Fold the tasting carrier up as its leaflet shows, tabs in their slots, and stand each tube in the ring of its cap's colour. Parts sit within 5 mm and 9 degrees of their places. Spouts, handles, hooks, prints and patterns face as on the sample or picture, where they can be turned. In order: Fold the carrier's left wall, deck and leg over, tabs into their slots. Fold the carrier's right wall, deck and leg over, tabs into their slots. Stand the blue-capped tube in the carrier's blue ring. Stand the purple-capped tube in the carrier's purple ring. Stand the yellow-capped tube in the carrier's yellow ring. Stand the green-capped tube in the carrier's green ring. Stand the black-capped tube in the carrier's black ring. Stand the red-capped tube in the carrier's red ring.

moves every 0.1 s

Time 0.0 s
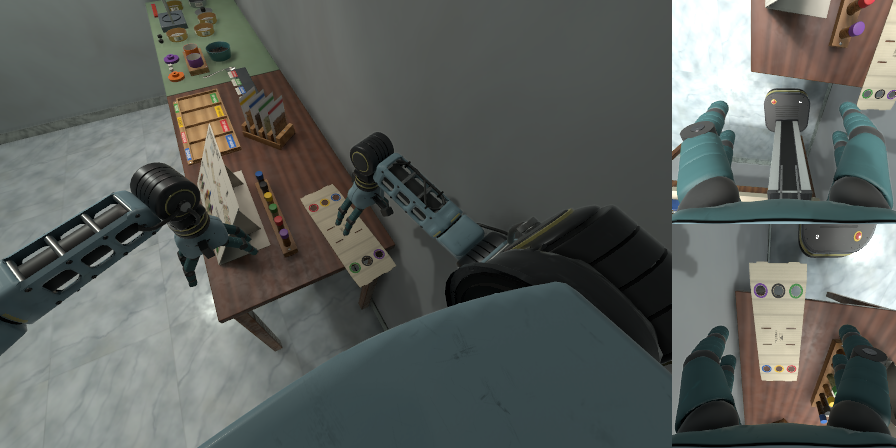C558 R517659353500600500416500446112t519434631i519566631m481566631r481434631e566613295 L438638311500600500584500554111t519566631i519434631m481434631r481566631e398577246

R500499499 L500499498
B500501499
B501505496
B502510491
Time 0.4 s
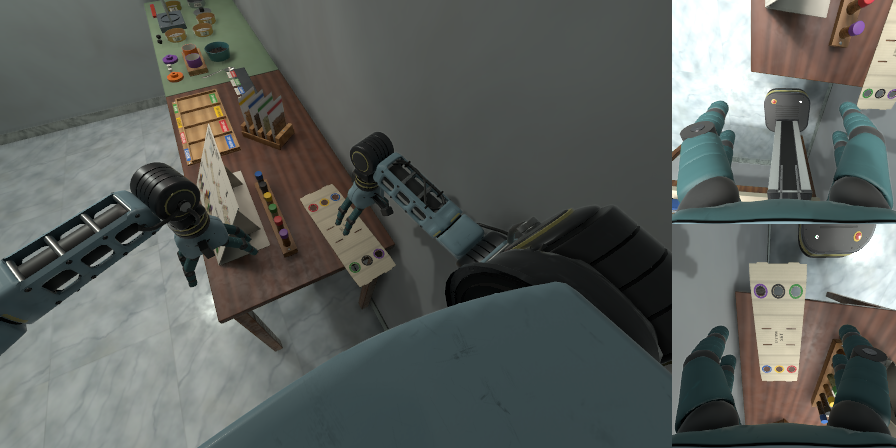C558 R516659353500600500416500446112t519434631i519566631m481566631r481434631e566613296 L438637311500600500584500554111t519566631i519434631m481434631r481566631e398577245

L498500498 B503515487
B503520483
L498500498 B504526479
B506531474
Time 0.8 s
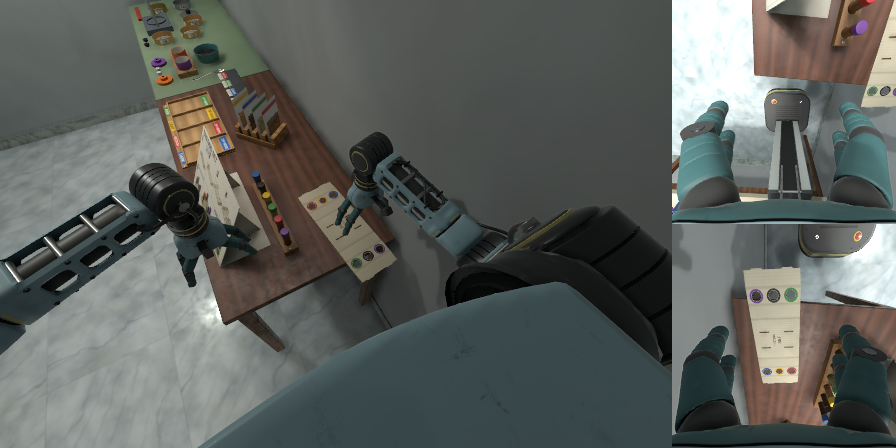C558 R516659353500600500416500446112t519434631i519566631m481566631r481434631e566613297 L437638311500600500584500554111t519566631i519434631m481434631r481566631e399577245

B507535470
B508539466
B509543463
B510548459
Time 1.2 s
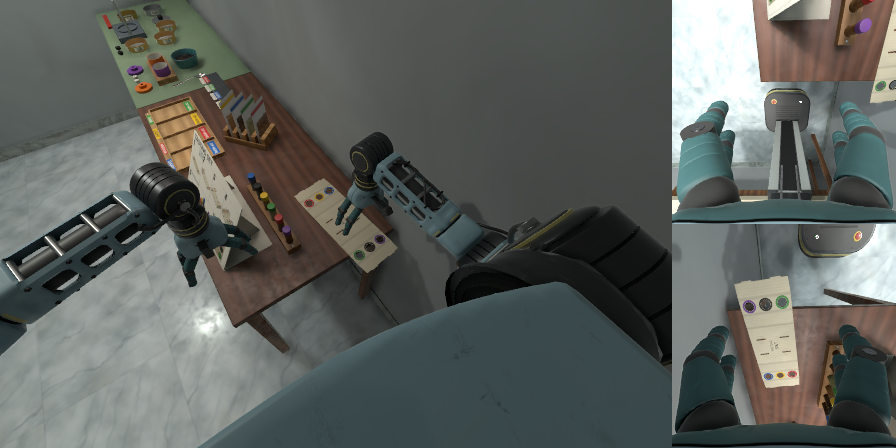C558 R516659353500600500416500446112t519434631i519566631m481566631r481434631e567613297 L437638311500600500584500554111t519566631i519434631m481434631r481566631e399577245

R499499498 B510551456
B511555452
B512558450
B513562447
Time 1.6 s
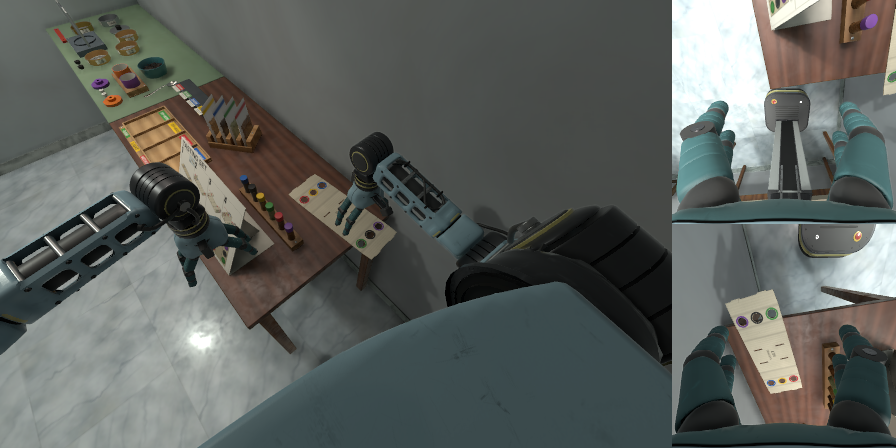C558 R516659353500600500416500446112t519434631i519566631m481566631r481434631e565613296 L437637311500600500584500554111t519566631i519434631m481434631r481566631e397577246

B514564445
B515567443
B515568441
B516570439
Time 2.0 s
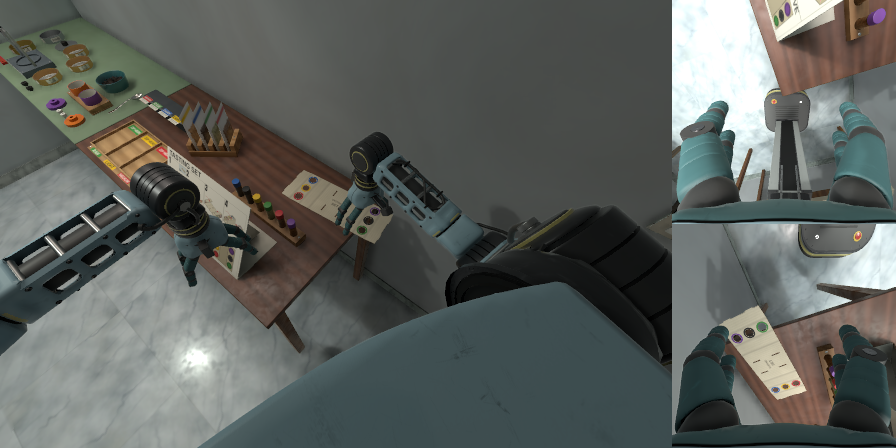C558 R516659354500600500416500446112t519434631i519566631m481566631r481434631e568613299 L438638311500600500584500554111t519566631i519434631m481434631r481566631e401577245

B516572438
B516573437
B516574436
B517574436
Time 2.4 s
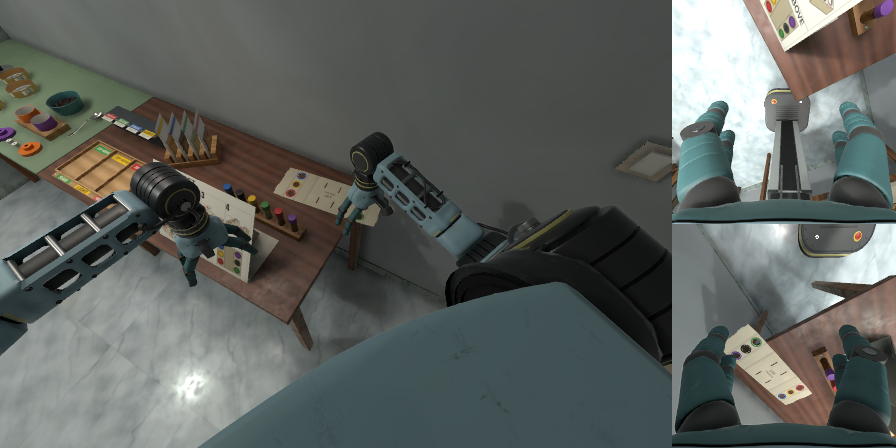C558 R516659354500600500416500446112t519434631i519566631m481566631r481434631e568613299 L438638311500600500584500554111t519566631i519434631m481434631r481566631e401577245

B517574436
B517573437
B516573437
B516572438
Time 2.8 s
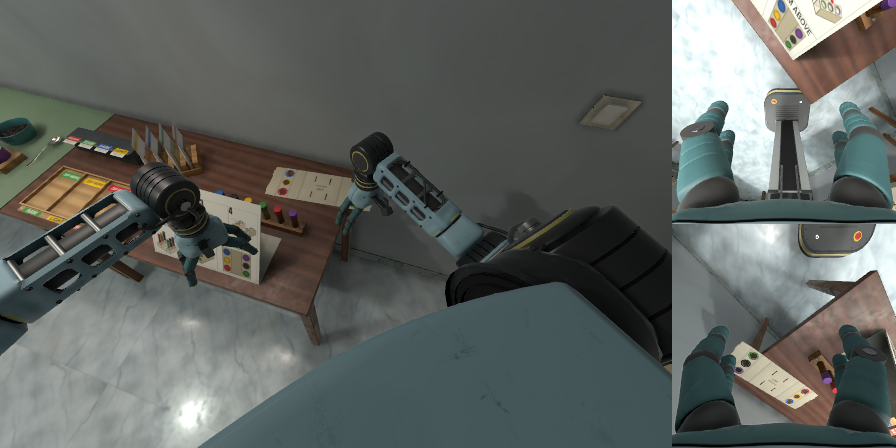C558 R517659354500600500416500446112t519434631i519566631m481566631r481434631e568613299 L438638311500600500584500554111t519566631i519434631m481434631r481566631e401577245

B516571439
B515569441
B514567442
B514564444
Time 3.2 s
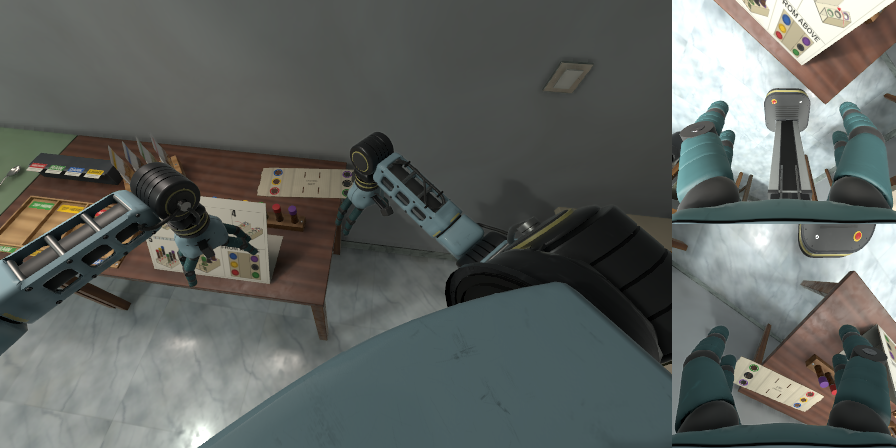C557 R517659354500600500416500446112t519434631i519566631m481566631r481434631e568613299 L438638311500600500584500554111t519566631i519434631m481434631r481566631e401577245

B514562446
B513559449
B512556452
B511552456
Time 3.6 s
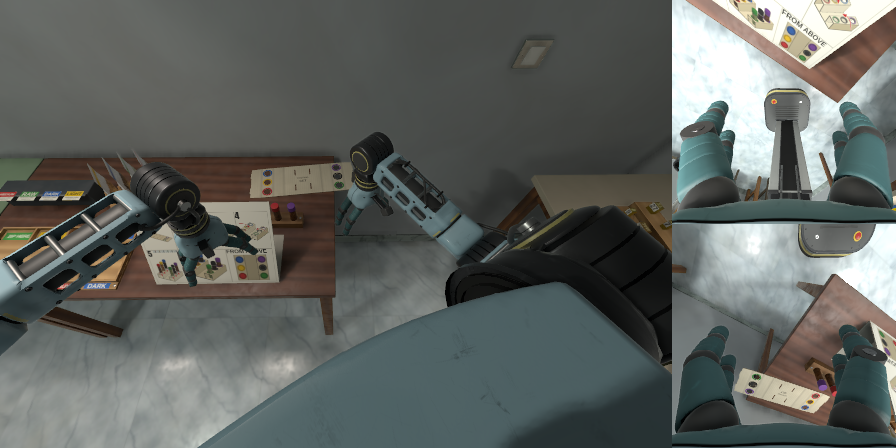C558 R517659354500600500416500446112t519434631i519566631m481566631r481434631e568613298 L438638311500600500584500554111t519566631i519434631m481434631r481566631e401577245

B509548459
B508544462
B508540465
B507536469
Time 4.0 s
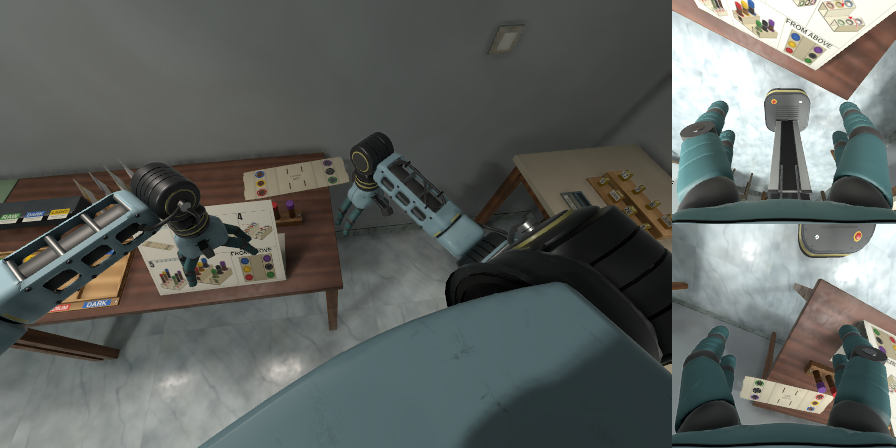C557 R517658354500600500416500446112t519434631i519566631m481566631r481434631e567613297 L438638311500600500584500554111t519566631i519434631m481434631r481566631e400577246

B506531474
B505526478
B504521482
B503516486
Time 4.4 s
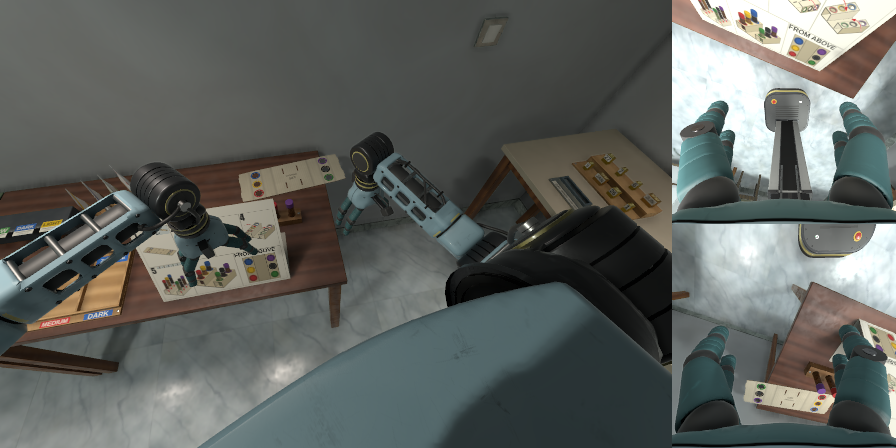C558 R517659353500600500416500446112t519434631i519566631m481566631r481434631e567613296 L438638311500600500584500554111t519566631i519434631m481434631r481566631e400577246

B502511490
B501506494
B502504497
B508507494
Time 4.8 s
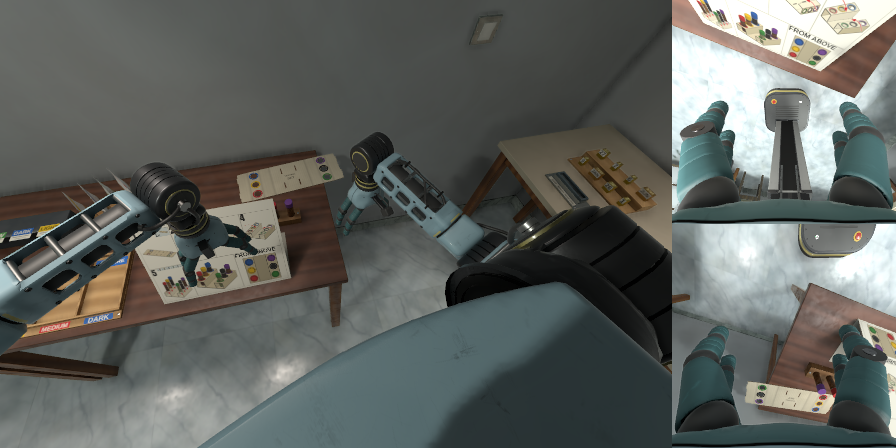C558 R516659353500600500416500446112t519434631i519566631m481566631r481434631e566613296 L438637311500600500584500554111t519566631i519434631m481434631r481566631e398577246

B517513488
B527520481
B536527475
B543532470
